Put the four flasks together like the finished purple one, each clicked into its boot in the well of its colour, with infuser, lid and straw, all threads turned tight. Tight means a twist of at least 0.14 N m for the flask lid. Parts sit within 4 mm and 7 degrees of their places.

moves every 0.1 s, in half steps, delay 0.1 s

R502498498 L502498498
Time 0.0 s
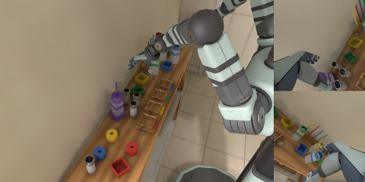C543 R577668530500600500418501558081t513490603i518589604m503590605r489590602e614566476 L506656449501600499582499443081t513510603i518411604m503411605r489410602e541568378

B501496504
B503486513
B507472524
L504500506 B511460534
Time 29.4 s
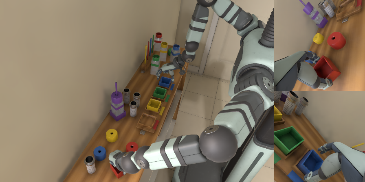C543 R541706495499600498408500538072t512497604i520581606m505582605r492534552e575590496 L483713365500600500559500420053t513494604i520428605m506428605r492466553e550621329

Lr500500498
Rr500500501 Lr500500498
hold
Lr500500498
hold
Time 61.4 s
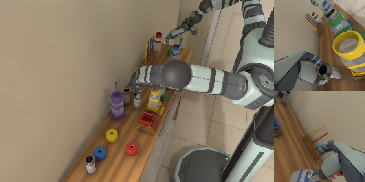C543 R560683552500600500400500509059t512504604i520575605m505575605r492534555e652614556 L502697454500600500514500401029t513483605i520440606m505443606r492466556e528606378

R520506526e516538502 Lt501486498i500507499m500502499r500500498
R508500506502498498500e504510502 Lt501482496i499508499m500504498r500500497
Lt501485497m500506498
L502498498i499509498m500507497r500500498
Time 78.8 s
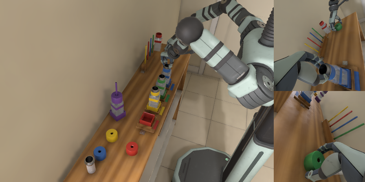C543 R563716581500600500412500453063t513502605i520577605m505577605r492534556e626624558 L542682495502600502547501412025t513481604i520443606m505443605r491464547e542591417

hold
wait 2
Rt500503500i500497500m500496500 Lt501493499i499504499m500502499
Rt500504500i500495500m500495500 L502498496t500499500i500501500m500501500
Rt500504500m500495500 L502496496t500501500i500499500m500499500
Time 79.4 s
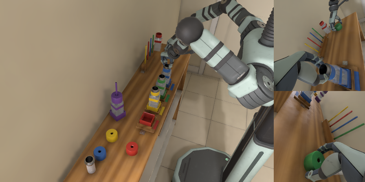C543 R563716581500600500412500453060t513503605i520576605m505575605r492534556e626624558 L542682495502600502547501412026t513481604i520442606m506442605r491464547e542591417

Rt500504500i500495500m500495500 L502494498
Rt500504500i500495500m500495500 L502486498t500501500i500499500m500499500
Rt500504500i500495500m500495500 L500478496i500499500m500498500
Rt500499500i500495500m500500501 L488474484t500505500i500495500m500494500
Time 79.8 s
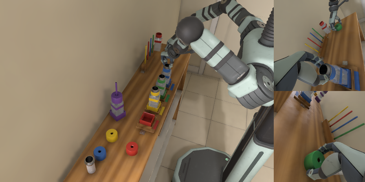C543 R563716581500600500412500453050t513507605i520569605m505570605r492534556e626624558 L542680495502600502547501412030t513483605i520441606m506441605r491464547e543589416

Rt500501500i500499500m500499500 L474474468500496500500t500508500i500491500m500491500r500501504
Rt500507500i499498500m500497500r500500498 L454474444500488500500t500510500i500489500m500489500r501502505
Rt500513499i499496500m500494499 L438474424500482500500t500511500i500489500m500489500r501502506
Rt501514499i499495500r500500497 L432478410500476500500t500511500i500489500m500489500r500501504
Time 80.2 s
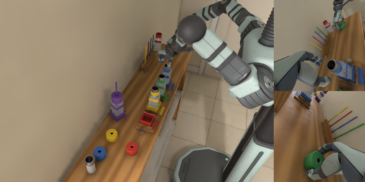C543 R563716581500600500412500453049t513508605i520568606m505569606r492534555e626624558 L534675486502600502552501415048t513492605i520431606m506431605r491466551e541585404

Rt501514498i500493499m500493498 L436488404500472500500r500500503e486496424
Ri500492499m500492498r500500498 L438496400500466500500t500504500r500500502
Rr500500498 L444500406500466500500
Ri499493499r500500498 L468500442498478500500r500500501
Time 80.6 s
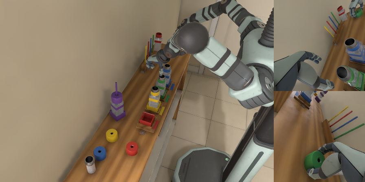C543 R563716581500600500412500453047t513508604i520567605m505568605r492534552e626624558 L520673466501600503570501429066t513501605i520422606m506422606r492466555e539584388

Re484496498 L492500478
Rt501514499m500493499r500500498e476490496
Re478490494 L502500500
Re474494496
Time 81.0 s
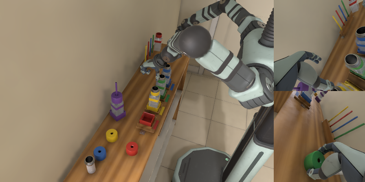C543 R563716581500600500412500453047t513508604i520567605m505568605r492534550e623622557 L517673461501600502574500433067t513501605i520422606m506422605r492466555e539584387

Ri499494500r500501498e474496496
R502492496 L490504474502490500500
R504482498 L468512434500472500500
R498458490500490500500 L454518404500458500500e496512456
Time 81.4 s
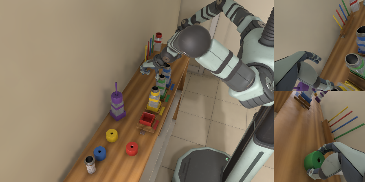C543 R563715581500600500412500453047t513508604i520568606m505568605r492535548e621620556 L515674458501600502578501438067t513501605i520422606m506422605r492466555e539583384

R494434474500468500500r500501499e482462490 L449528394500454500500e492518458
R490420456502448500500 L449536396498452500500e488522466
R486418438502436500500 L450540402498454500500
R486424424500430500500 L446546406498456500500
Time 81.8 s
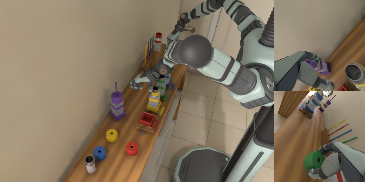C543 R561701575500600500428500431047t513508604i520568606m505568605r492536547e616609553 L504681436501600501595500468067t513501605i520422606m506422605r492466555e537588375

R488428412500426500500 L442550410498456502500
R490436402500426498500 L440554414500460502500
R487442396500426498500 L434554420500466500500
R485450390500426500500 L428554428500472500500
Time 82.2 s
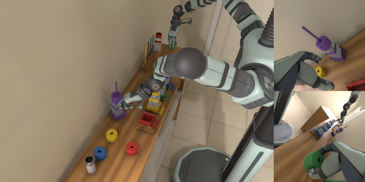C543 R557687556500600500475500403047t513508604i520568606m505568605r492536547e606597544 L491692418500600501600500498067t513501605i520422606m506422605r492466555e533596372

R483456386500426500500 L422554434498478500500
R483462386500428498500 L432546450498486502500
R481466384500428498500 L448536468500492502500
R481470382500428500500 L470522482
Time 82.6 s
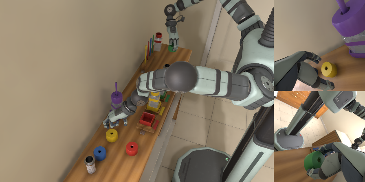C543 R553678532500600500530500405047t513508604i520568606m505568605r492536547e593588528 L475703406500600500599500513067t513501605i520422606m506422605r492466555e529605371

R479474380500426500500 L490508492
R477480380500428500500 L500498498
R471484384498428500500
R467488388498428500500
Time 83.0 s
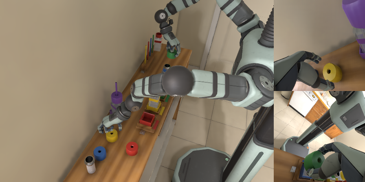C543 R547672506500600500576500435047t513508604i520568606m505568605r492536547e582585507 L472705404500600500599500514067t513501605i520422606m506422605r492466555e529606371

R465494392500428500500
R462498398500428500500
R458502404500428500500
R462506422500440500500e468550438
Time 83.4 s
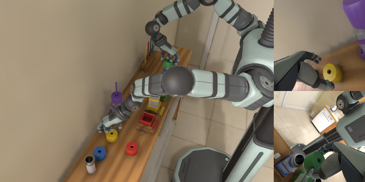C543 R538671482500600500599500485047t513508604i520568606m505568605r492536547e573592489 L472705404500600500599500514067t513501605i520422606m506422605r492466555e529606371

R470512448498456500500
R482510472498472500500
hold
hold
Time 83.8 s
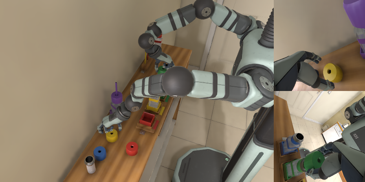C543 R532673472501600500599499514047t513508604i520568606m505568605r492536547e570599482 L472705404500600500599500514067t513501605i520422606m506422605r492466555e529606371

hold
hold
hold
hold
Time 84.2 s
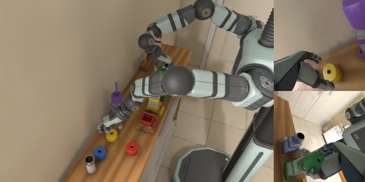C543 R532673472501600500599499514047t513508604i520568606m505568605r492536547e570598482 L472705404500600500599500514067t513501605i520422606m506422605r492466555e529606371

R504500504 L504498502
R504500506 L504498504
R504500504
hold
